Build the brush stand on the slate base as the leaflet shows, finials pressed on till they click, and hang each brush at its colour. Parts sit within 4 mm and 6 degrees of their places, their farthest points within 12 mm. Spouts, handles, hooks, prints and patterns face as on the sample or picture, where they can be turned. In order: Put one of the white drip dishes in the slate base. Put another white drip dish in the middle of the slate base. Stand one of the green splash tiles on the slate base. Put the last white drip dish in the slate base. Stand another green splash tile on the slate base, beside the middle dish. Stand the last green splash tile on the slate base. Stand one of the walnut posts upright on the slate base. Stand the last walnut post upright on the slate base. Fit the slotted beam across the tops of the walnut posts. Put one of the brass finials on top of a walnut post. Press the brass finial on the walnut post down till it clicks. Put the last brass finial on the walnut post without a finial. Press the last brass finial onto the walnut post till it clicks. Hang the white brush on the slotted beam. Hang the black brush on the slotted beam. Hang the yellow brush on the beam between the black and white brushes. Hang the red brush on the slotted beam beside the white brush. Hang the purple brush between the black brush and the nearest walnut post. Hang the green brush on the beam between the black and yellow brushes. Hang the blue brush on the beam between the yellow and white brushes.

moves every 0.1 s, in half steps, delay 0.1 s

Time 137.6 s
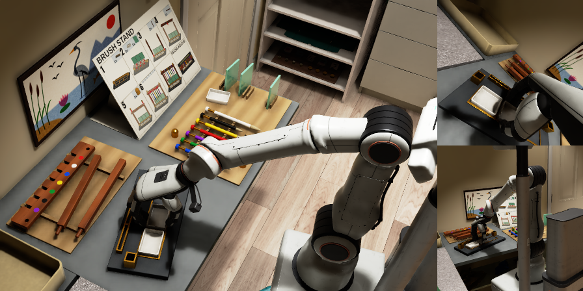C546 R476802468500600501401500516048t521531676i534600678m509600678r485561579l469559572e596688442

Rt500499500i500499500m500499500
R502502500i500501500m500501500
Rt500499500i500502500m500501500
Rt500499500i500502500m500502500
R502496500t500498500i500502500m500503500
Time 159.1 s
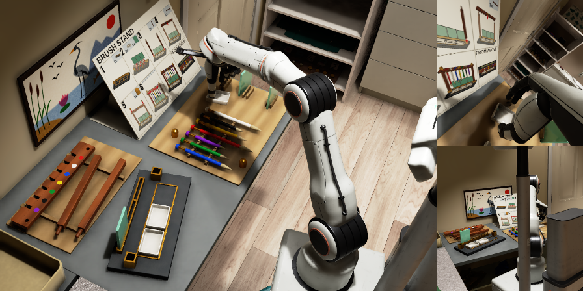C546 R517797604500600499524501597066t521523677i534610678m509610678r486558594l470555584e566704486

R499536496
R500526498
R500512498
hold
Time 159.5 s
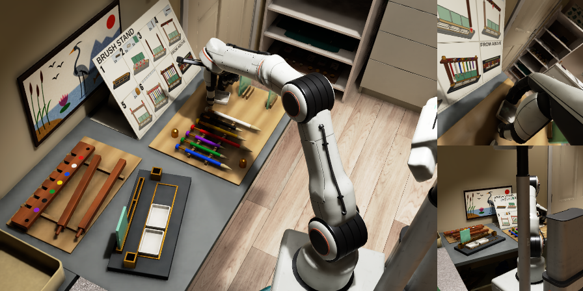C546 R517803604500600500523500597065t521523677i534610678m509607677r486558594l470555584e565705487

Rm501504501
Rm501504502
Rm501505502
hold
Rm500506502
hold
R502504499m500507502
R502500499
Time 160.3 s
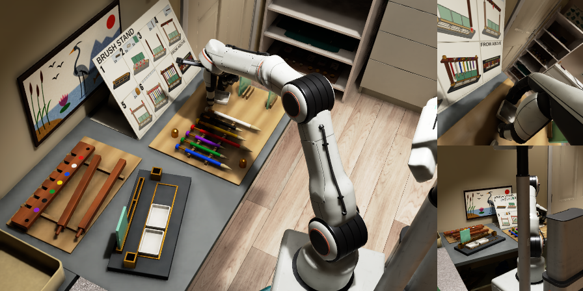C546 R517803604500600501523499597065t521523677i534610678m509608678r486558594l470555584e565704487

R502494499m501508502
R500494498
R499494496500502500500
hold
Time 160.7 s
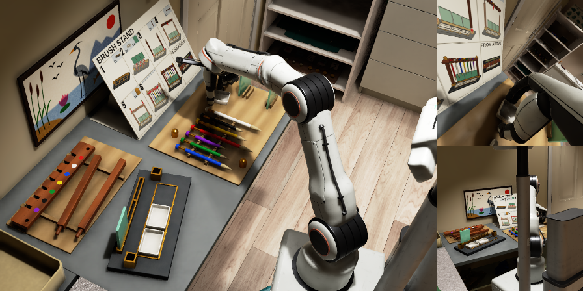C546 R517803603500600500524500597067t521523677i534610678m509611679r486558594l470555584e565704487

hold
Rm500502500
hold
R500500498m499501499
R500504498m499500499
R501510496
